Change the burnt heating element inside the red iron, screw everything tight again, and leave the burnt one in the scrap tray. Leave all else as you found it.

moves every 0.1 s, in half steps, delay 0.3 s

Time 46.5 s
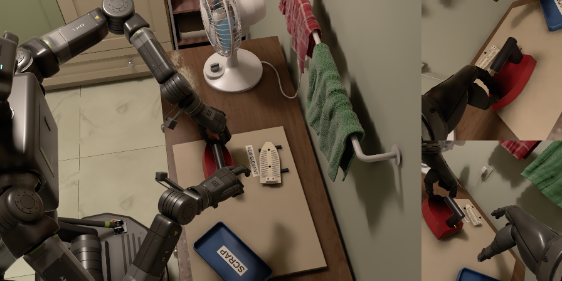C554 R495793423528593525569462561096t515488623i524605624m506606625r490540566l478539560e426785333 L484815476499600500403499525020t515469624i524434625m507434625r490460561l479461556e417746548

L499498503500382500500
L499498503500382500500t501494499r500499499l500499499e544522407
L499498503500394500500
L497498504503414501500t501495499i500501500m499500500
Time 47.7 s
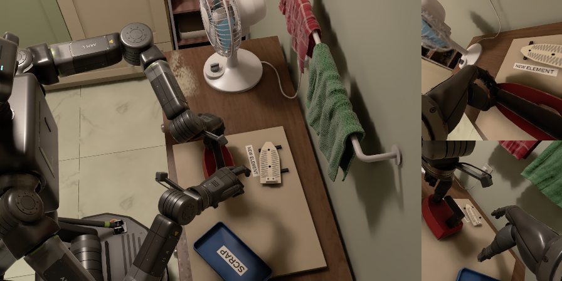C554 R495793423528593525569462561096t515488623i524605624m506606625r490540566l478539560e426786334 L484814476500600500445500416025t514473624i524434625m507434624r490459559l478460554e432753521

L497498499500620500500r500500502
L497500499500618500500t500497500i500502500m500501501r500500505l500500504e451488569
L498500501497606499500t500495500i500505500m500505500
L499500503497586499500m500505500
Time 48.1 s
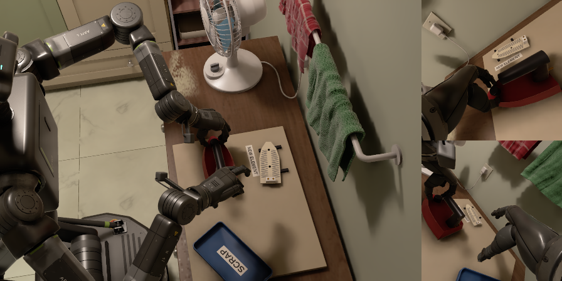C554 R495793423528593525569462561096t515488623i524605624m506606625r490540566l478539560e426785333 L484814476499600501402500480034t515478624i524429625m506429625r490459561l479462556e424748538

L501498502497552499500t500496500i500505500m500505500
L500496500497522499500t500501500i500501500m500501500
Lt501497499i499502499m500501499r500500499l500500499
L497498499500496500500t501496499i499502499m500502499r500500497l501500497
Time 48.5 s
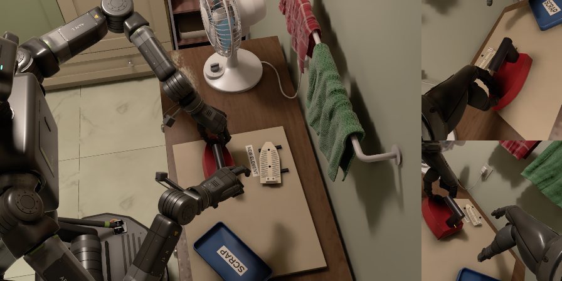C554 R495793423528593525569462561096t515488623i524605624m506606625r490540566l478539560e426786333 L484815476500600501411499545025t515473624i524433625m506433625r490460566l479461559e417746548

L496500500500472500500t501495499i499503499m500503499
L496498500500444500500r500500497l501500497e514502483
L498498501500416500500r500500497
L498498501500396500500i500503500l500499498e539510451
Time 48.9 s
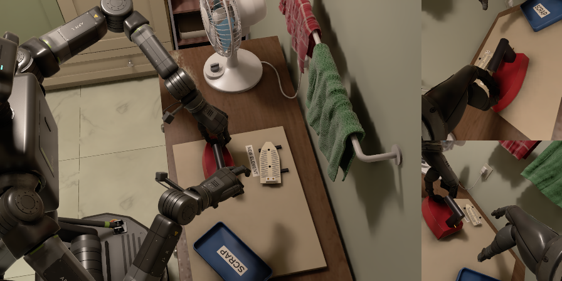C554 R495793423528593525569462561096t515488623i524605624m506606625r490540566l478539560e426786333 L484815476500600500412500548021t515471624i523434625m506434625r490460564l479461558e416746549

L498498501499386498500r500499497l500499498
L498498501502382499500i500504499e552514418
L498498501502380499500t500496499m500503499r499499498l500499499
L498498501502382499500r499499499l500499499e544520407
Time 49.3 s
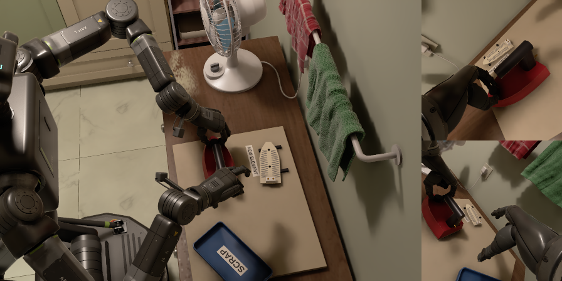C554 R495793423528593525569462561096t515488623i524605624m506606625r490540566l478539560e426785333 L484815476499600500400499490021t516470624i524434625m506435625r491460561l479461555e421747544

L498498501500394500500
L497498504500412500500
L497498504500444500500
L497498504503474501500
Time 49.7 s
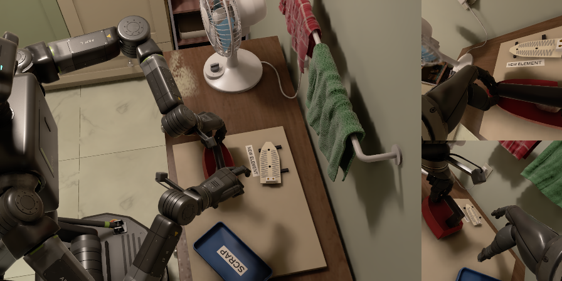C554 R495793423528593525569462561096t515488623i524605624m506606625r490540566l478539560e426785333 L484815476500600500438500421020t515471624i524435625m506436625r490458558l479459553e430751527

hold
L497498504500500500500i499502500m500501500
Lt501494499
hold
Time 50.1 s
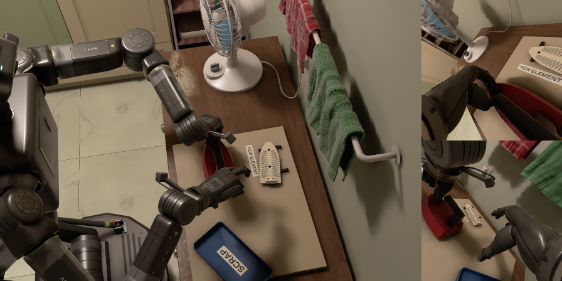C554 R495793423528593525569462561096t515488623i524605624m506606625r490540566l478539560e426785333 L484815476500600500468500405020t515471624i524436625m507436625r490458558l479459553e433754517

Lt501497500i500501500
Lt500499500i500500499m500500499
L498496501500512500500t500501500i500499500m500499500
L498496501500538500500t500501500i500498500m500498500e495482524
L499494503500570500500t500502499i500498500m500497500
L499494503500596500500t500503500i500497500m500497500
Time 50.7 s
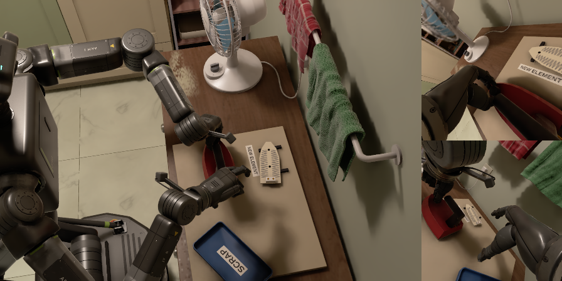C554 R495793423528593525569462561096t515488623i524605624m506606625r490540566l478539560e426785333 L484815476500600500468500405021t515472624i524435625m507436625r490458558l479459553e433755517

L497494502500610500500t500503500i500496500m500496500e462474588
L496496500499618498500m500496500r500500501l500500501
L496498500497620499500t500502500i500498500r500500502l500500502e447480589
L498500501498618501500l500500503
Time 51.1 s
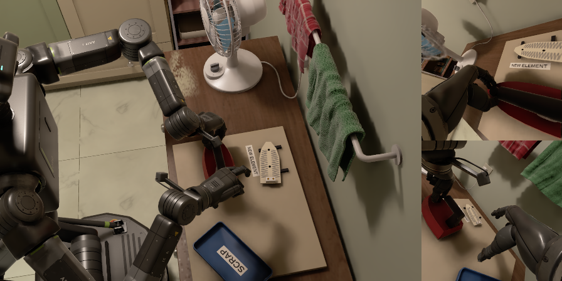C554 R495793423528593525569462561096t515488623i524605624m506606625r490540566l478539560e426786333 L484814476499600500432500426026t515475624i524433625m507433625r490458558l479459553e430751526

L498498501500612500500t500496500i500504500m500504500r500502507l501502506
L498500501499598498500e466488542
L500500500497574499500i500504500r500501504
L500498500497540499500t500497500i500499500m500499500
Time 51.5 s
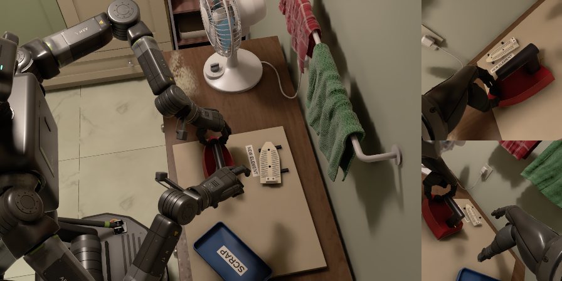C554 R495793423528593525569462561096t515488623i524605624m506606625r490540566l478539560e426785333 L484814476499600501400499499032t515477624i524429625m507429625r490458560l478459555e421747543

Lt500499500i500501500m499500500
L498498501t500496499i500503499m500502499r500499498l500500498
L498498501500488500500r500500497l501500497
L498498501500462500500m500503500r500500497
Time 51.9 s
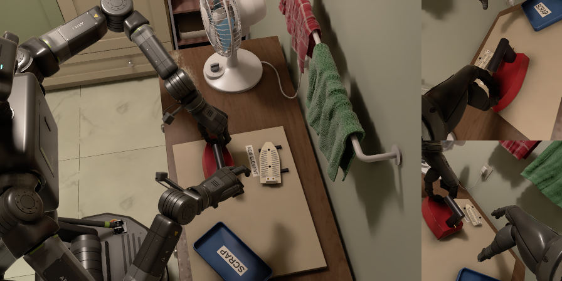C554 R496793423528593525569462561096t515488623i524605624m506606625r490540566l478539560e426785333 L484815476500600500413500549024t515472624i524433625m507433625r490460566l479461560e417745549

L498498501500432500500t500497499r500500497l501500497
L498498501500406500500r500500497e529510465
L500498500499392498500t501497500i499503500r500500497l500500498
L500498500499384498500r500499498l500499498e550510426
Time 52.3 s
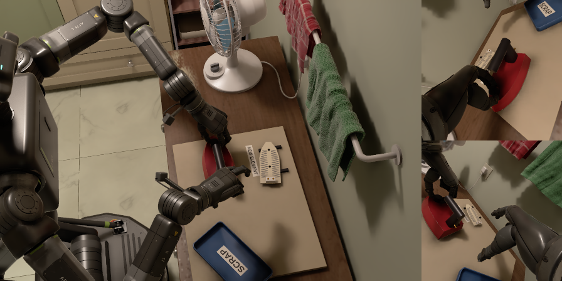C554 R495793423528593525569462561096t515488623i524605624m506606625r490540566l478539560e426785333 L484815476500600500409499541021t515470623i524434625m506434624r490460563l479461557e417745548

L500498500500382500500r500499498
L498498501502380499500t501495499m500502500
L498498501502386499500r500499499l500499499e543524405
L498498501500400500500t502494499
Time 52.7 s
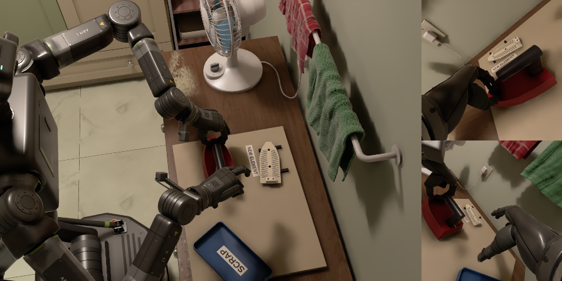C554 R495793423528593525569462561096t515488623i524605624m506606625r490540566l478539560e426786333 L484815476500600499404500473021t515471624i524435625m506435625r490460560l479461554e424748539

L497498502501424502500t501496500
L497498504501456502500t500499500i500501500m500500499l500501500
L497496504500492500500t500501500i500499500m500499500r500501500l500501501
L497496504500532500500t500502500i500498500m500498500
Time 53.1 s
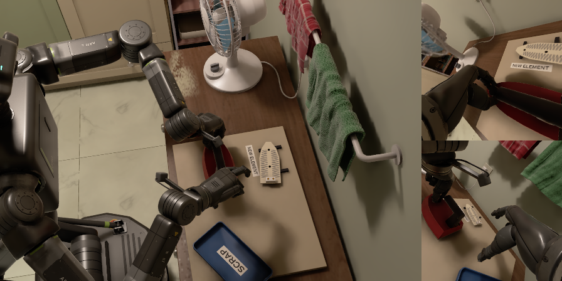C554 R496793422528593525569462561096t515488623i524605624m506606625r490540566l478539560e426786333 L484815476501600500450500413020t514471624i523435625m506436625r490459559l479459553e432752522

L497496504500566500500t500502500i500497500m500497500e485476547
L498496501500594500500t500502500i500497500m500497500
L498494501498610501500t500504500i500496500m500495500r500500502l501500501
L497496502498616501500l501501502e456478589
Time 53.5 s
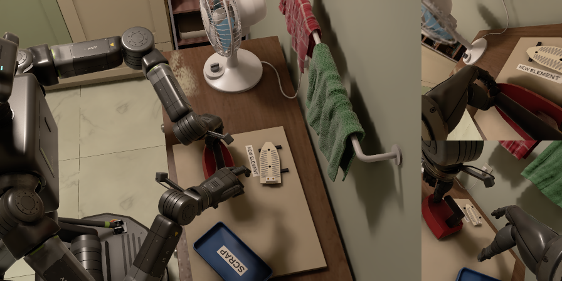C554 R496793423528593525569462561096t515488623i524605624m506606625r490540566l478539560e426786333 L484814476500600500459500409023t514473625i524434625m506435625r490459559l478460554e433753520

L498496501500618500500t501503500i500498500m500497500l501501503
L497500499500618500500i500499500r500500502e449484577
L498500501499616498500t501494500i500504500m500503500r500500505l500500504
L497500502497600499500t500494500i500505500m500504500
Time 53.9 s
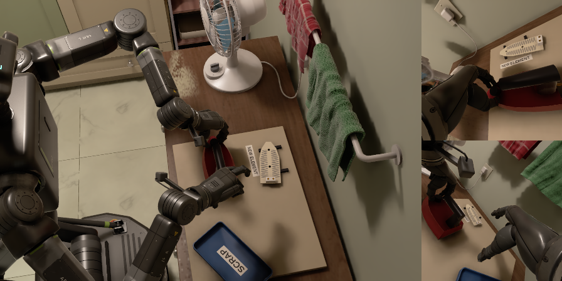C554 R495793423528593525569462561096t515488623i524605624m506606625r490540566l478539560e426785333 L484814476499600500410500457032t514477624i524430625m506430625r490459560l479461555e426748535

L498500501497578499500t500494500i500505500m500504500
L500498500497544499500i500501500m500504500
Lt500498499i500501499m501500500
L498496501t500495498i500503499m500501499r499500498l500500498
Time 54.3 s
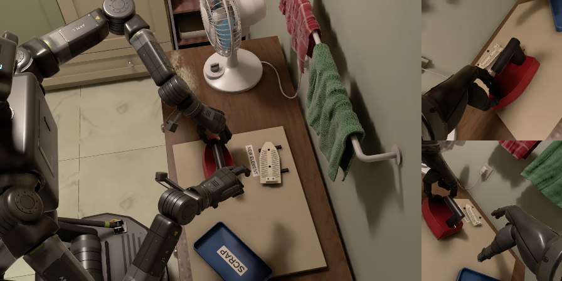C554 R495793423528593525569462561096t515488623i524605624m506606625r490540566l478539560e426785333 L483815476500600501405499532026t515473625i524432625m506431625r491460565l479461559e417746548

L498498501500490500500t500497499i500502500m500500499r500500497e504494495
L498498501500464500500i500502500r500500497l501500497
L497498499500434500500m500501500r500500497
L500498500500410500500r500499498l500499498
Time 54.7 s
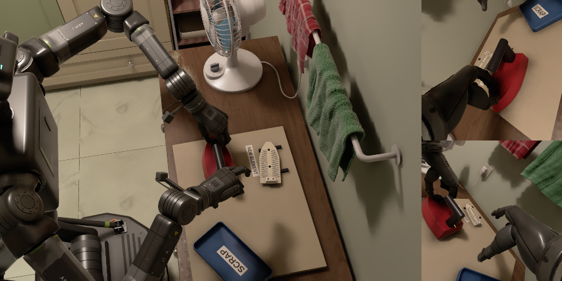C554 R495793423528593525569462561096t515488623i524605624m506606625r490540566l478539560e426785333 L484815476500600500413500550022t515470624i524434625m507433625r490459565l479461559e416746549

L500498500500394500500i499503499r500499498e542510444
L500496500500386500500t501496499l500499498
L500498500502382499500t502495499m500501500r500499498
L498498501502380499500l500499498e550520405
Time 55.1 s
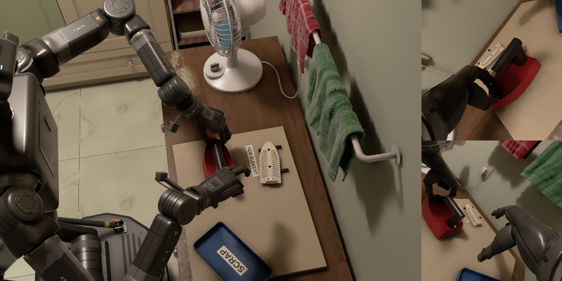C554 R495793423528593525569462561096t515488623i524605624m506606625r490540566l478539560e426785333 L484815476499600500401499513021t515470624i524434625m506434624r490459561l479461556e419747546

L498498501502384499500
L498498501502398499500r499500499
L498498501501420502500e524518432
L497498502501452502500
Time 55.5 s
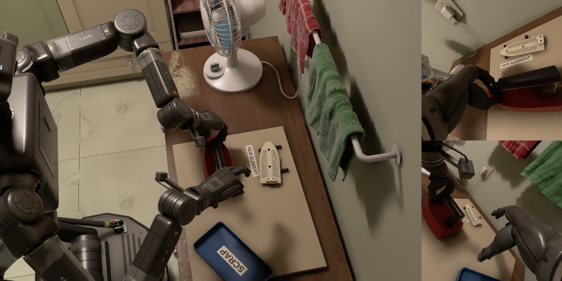C554 R495793423528593525569462561096t515488623i524605624m506606625r490540566l478539560e426785333 L484815476500600499421499438021t515471624i523435625m506435624r490458559l479460554e429750530

hold
L497498504
Li500503500
hold
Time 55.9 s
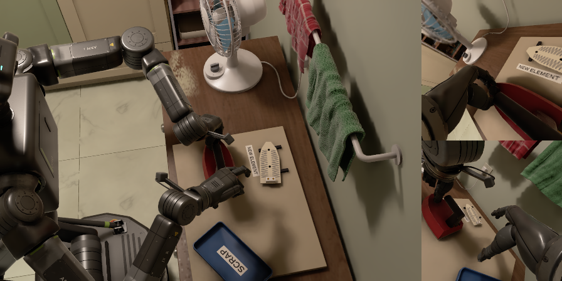C554 R496793422528593525569462561096t515488623i524605624m506606625r490540566l478539560e426786333 L484815476500600500466500406021t515471624i523435625m506435624r490458558l478459553e433753517

Lt500497500i500501500
L499496503t499500500i500500499
L499496503500518500500t500501500i500498500m500499500
L499494503500548500500t500501500i500498500m500498500
L499494503499578498500t500502500i500497500m500497500
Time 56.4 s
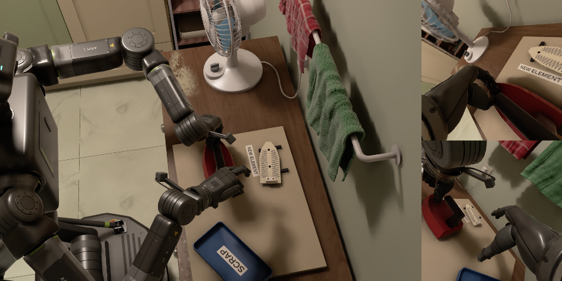C554 R495793423528593525569462561096t515488623i524605624m506606625r490540566l478539560e426786333 L484815476500600500468500405021t515471624i524435625m506435624r490458558l478459553e433753517

L497494504499602498500t500503500i500496500m500496500e469472579
L497496502498612501500t500503499i500497500
L496496500500618500500e451478592
L497500499500620500500t500502500m500498500r500502503l501501502
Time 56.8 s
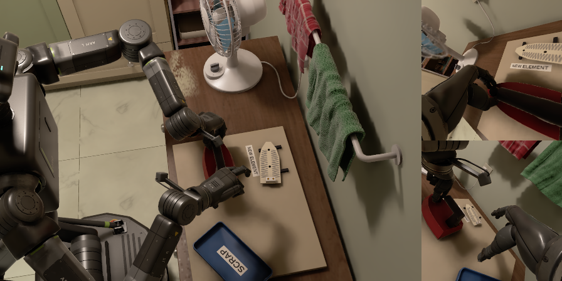C554 R496793423528593525569462561096t515488623i524605624m506606625r490540566l478539560e426786333 L484814476500600500435500424027t515474625i524432625m506433624r490458558l478459553e431751524

L497500499500620500500t500501501m500499501r500501505l500501505e448486575
L498500501498610501500t500496501i500504501m500503501r500501507l501502506
L498500501497596499500i500504500
L500498500497564499500t500494500i500505500m500505500
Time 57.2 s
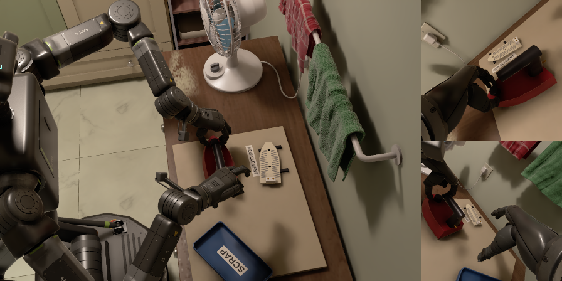C554 R495793423528593525569462561096t515488623i524605624m506606625r490540566l478539560e426785333 L484814476500600501400500494032t515477624i524430625m506429625r490459560l478460554e423747541

L500496500497530499500t500496499m500502499
Lt501494498i499504499m500503499r500500498l500499498
Lr500500497l501500497
L497498499500480500500t500495499i499504499l501500497
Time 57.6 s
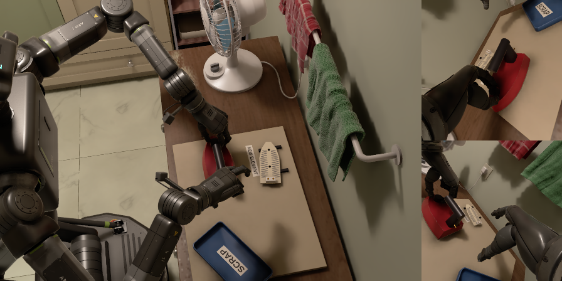C554 R495793423528593525569462561096t515488623i524605624m506606625r490540566l478539560e426785333 L484814476500600501413500549023t515472625i524434626m506434625r490460566l479461560e417745549

L497498499500452500500r500500497l501500497e513500486
L497498499500422500500r500500497
L498498501500400500500t502495499m500502499l500499498
L498498501500386500500r500499498l500499498
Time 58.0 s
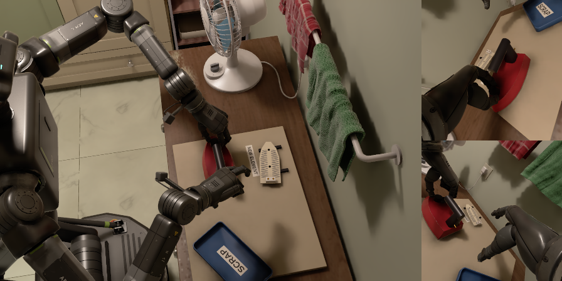C554 R495793423528593525569462561096t515488623i524605624m506606625r490540566l478539560e426785333 L484814476499600500410499543021t514470624i524435625m506434625r490460563l479461557e416746549

L498498501501382497500
L498498501502380499500
L499498503502380499500t500495499r500499498l500499499e546524406
L499498503500392500500
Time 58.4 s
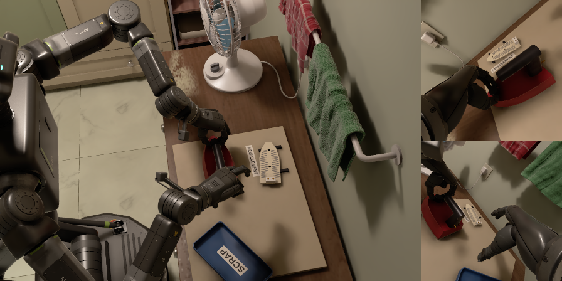C554 R495793423528593525569462561096t515488623i524605624m506606625r490540566l478539560e426786333 L484815476499600499403499475020t515470624i524435625m506435625r490459560l479460554e422748541

L497498504500406500500m500501500r500499499e527514425
L497498502501436502500t501497499i500501500
L497496504501470502500t501500500i500499500m500499500r500501501l500501501e509494472
L497496504500510500500t501501500i500499500
